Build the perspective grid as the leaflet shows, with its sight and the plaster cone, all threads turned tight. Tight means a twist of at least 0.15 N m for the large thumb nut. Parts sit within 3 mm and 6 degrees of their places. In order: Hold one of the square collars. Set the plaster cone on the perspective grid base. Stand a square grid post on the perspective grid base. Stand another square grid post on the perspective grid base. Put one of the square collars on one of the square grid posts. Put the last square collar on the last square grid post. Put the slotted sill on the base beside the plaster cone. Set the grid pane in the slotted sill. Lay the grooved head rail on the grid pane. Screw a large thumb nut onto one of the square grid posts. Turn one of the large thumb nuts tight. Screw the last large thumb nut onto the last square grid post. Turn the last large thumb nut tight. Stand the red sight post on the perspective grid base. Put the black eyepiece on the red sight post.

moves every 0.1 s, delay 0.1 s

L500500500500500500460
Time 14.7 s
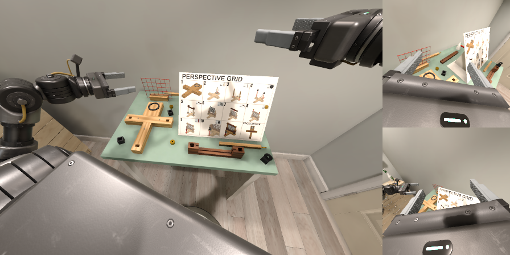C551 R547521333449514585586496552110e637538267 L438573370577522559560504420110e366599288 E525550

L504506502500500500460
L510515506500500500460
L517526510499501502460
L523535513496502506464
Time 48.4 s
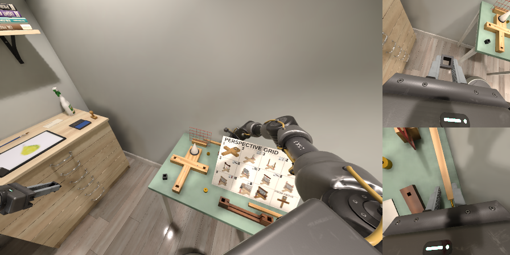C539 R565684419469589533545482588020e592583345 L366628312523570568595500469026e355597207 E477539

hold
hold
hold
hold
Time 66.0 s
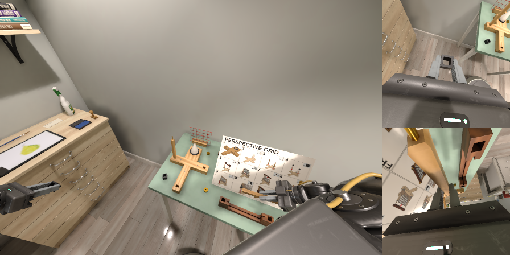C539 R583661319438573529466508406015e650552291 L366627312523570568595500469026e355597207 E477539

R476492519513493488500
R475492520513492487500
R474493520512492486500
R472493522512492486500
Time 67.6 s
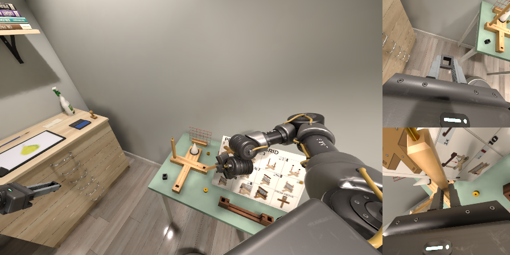C539 R536652354482581555543557430015e605576341 L366627312523570568595500469026e355597207 E477539

R482499517505492481500e415468530
R485500515504493481500e419468518
R486500514503493482500e428472510
R488501512503493482500e438479503 Le500500500
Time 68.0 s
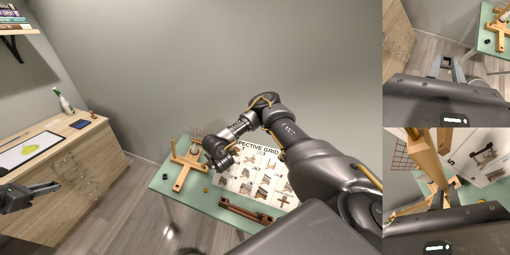C539 R528651361496580560564548440015e571563353 L366627312523570568595500469026e355597207 E477539

R489501510502493481500e439480498
R490501509502492482500e442481495
R492505506501492482500e445486491
R494504506501493482500e451491489
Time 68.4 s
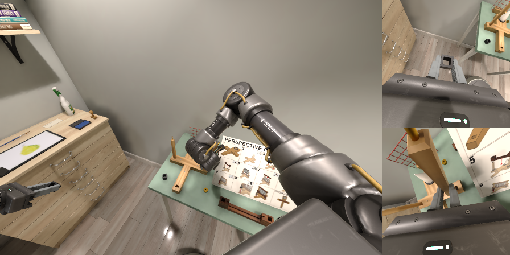C539 R523651365510577563581531450015e546555353 L366627312523570568595500469026e355597207 E477539

R496506504500493482500e456497488
R498507503500493483500e463501488
R500507502499494485500e469503489
R501506501499496489500e480507493
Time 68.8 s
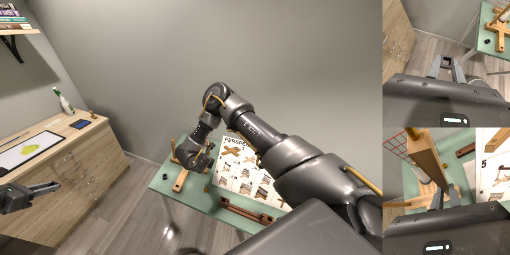C539 R522654367522573565591509459015e527552348 L366627312523570568595500469026e355597207 E477539

R501504500500497492500
R501503500
R500501500
hold
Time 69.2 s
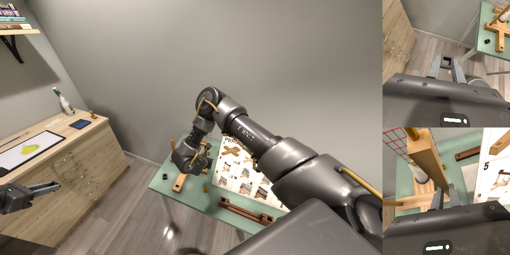C539 R522656367526570566593500462015e521555346 L366627312523570568595500469026e355597207 E477539

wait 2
R501506499
R501512498
R501515499500500499500
R500515500
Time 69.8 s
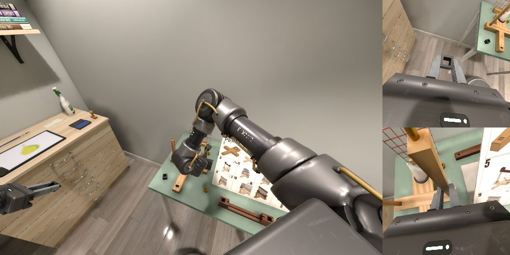C539 R522658367527570566593500462015e521557346 L366627312523570568595500469026e355597207 E477539

R500515500
R500514500
R501509500499499501500
hold
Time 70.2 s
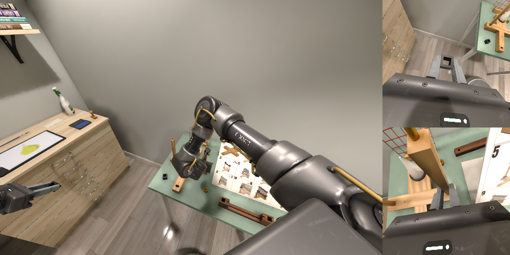C539 R522664367527570566593499462015e520563345 L366627312523570568595500469026e355597207 E477539

R500501500500500500500
R500501500
hold
R500501500500500500517
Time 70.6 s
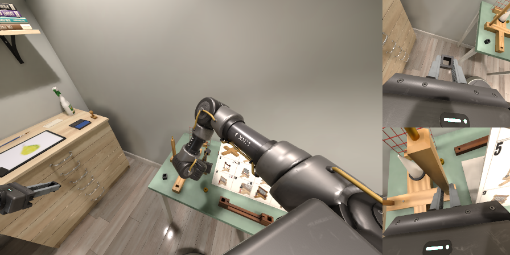C539 R522665367527570566593500463015e520564345 L366627312523569568595500469026e355597207 E477539

hold
hold
hold
hold
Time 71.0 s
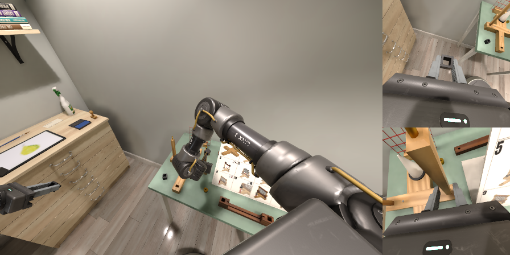C539 R522665367527570566593500463032e520564345 L366627312523570568595500469026e355597207 E477539

hold
R501500500
hold
hold
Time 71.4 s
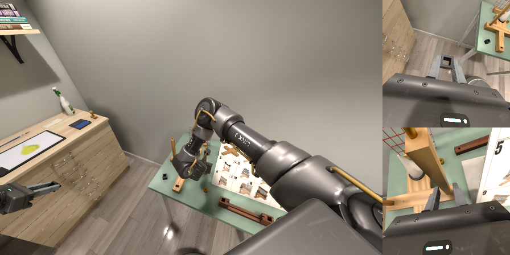C539 R522665367527570566593500463032e521564345 L366627312523569568595500469026e355597207 E477539

hold
hold
hold
hold
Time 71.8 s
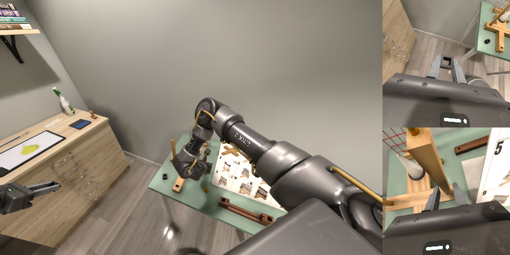C539 R522665367527570566593500463032e521564345 L366627312523570568595500469026e355597207 E477539

hold
hold
hold
R499499498 L502499501
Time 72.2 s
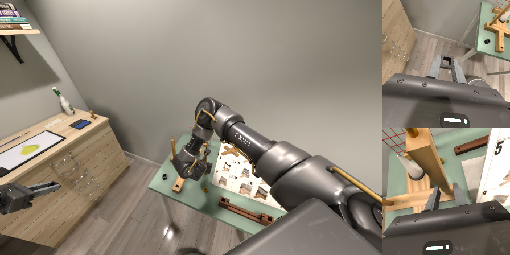C539 R522665367527570566593500463032e521564345 L366627312523570568595500469026e355597207 E477539

R495496489 L508492505
R492493480 L517485511e496491513
R491493477 L530486520500501500500e498492524
R493494482e481496490 L540492527e500494532
